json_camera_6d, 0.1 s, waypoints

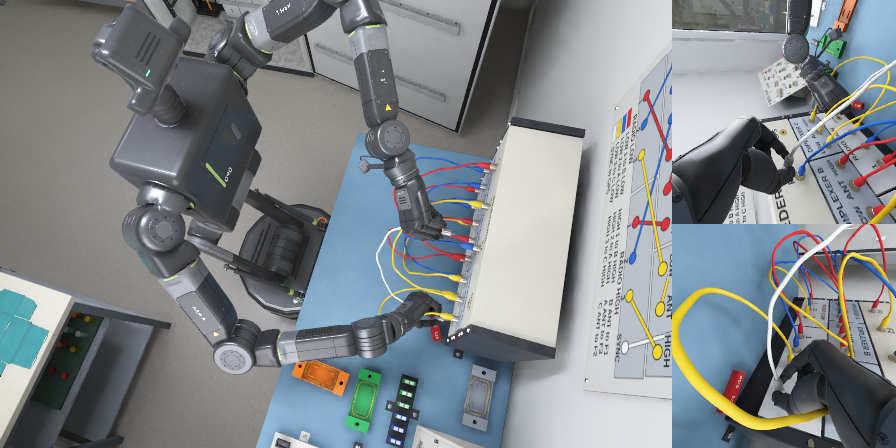R 252 232 1026, 80 39 45, 29 -91 29, 3, tips 15 33 124, 16 57 125, 7 45 64, -10 43 57, -22 42 51. L 216 13 853, 80 40 45, 29 -91 29, 2, tips 14 -34 124, 16 -58 125, 7 -44 64, -10 -42 57, -22 -41 52. Base. Camera 1150, -12 -34 -93
{"right": {"position": [0.252, 0.232, 1.026], "rotation": [-0.524, 0.102, 0.846, 0.287, -0.913, 0.288], "gripper": 0.003, "thumb": [0.015, 0.033, 0.124], "index": [0.016, 0.057, 0.125], "middle": [0.007, 0.045, 0.064], "ring": [-0.010, 0.043, 0.057], "little": [-0.022, 0.042, 0.051]}, "left": {"position": [0.216, 0.013, 0.853], "rotation": [-0.522, 0.102, 0.847, 0.289, -0.913, 0.288], "gripper": 0.002, "thumb": [0.014, -0.034, 0.124], "index": [0.016, -0.058, 0.125], "middle": [0.007, -0.044, 0.064], "ring": [-0.010, -0.042, 0.057], "little": [-0.022, -0.041, 0.052]}, "base": [0.000, 0.000, 0.000]}

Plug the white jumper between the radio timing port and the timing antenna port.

{"right": {"position": [0.263, 0.233, 1.024], "rotation": [-0.533, 0.103, 0.840, 0.279, -0.916, 0.289], "gripper": 0.000, "thumb": [0.015, 0.041, 0.122], "index": [0.017, 0.049, 0.123], "middle": [0.007, 0.045, 0.063], "ring": [-0.010, 0.043, 0.056], "little": [-0.021, 0.041, 0.052]}, "left": {"position": [0.216, 0.013, 0.853], "rotation": [-0.523, 0.109, 0.845, 0.280, -0.915, 0.291], "gripper": 0.000, "thumb": [0.015, -0.041, 0.122], "index": [0.017, -0.051, 0.123], "middle": [0.007, -0.044, 0.064], "ring": [-0.011, -0.042, 0.056], "little": [-0.021, -0.041, 0.052]}, "base": [0.000, 0.000, 0.000]}
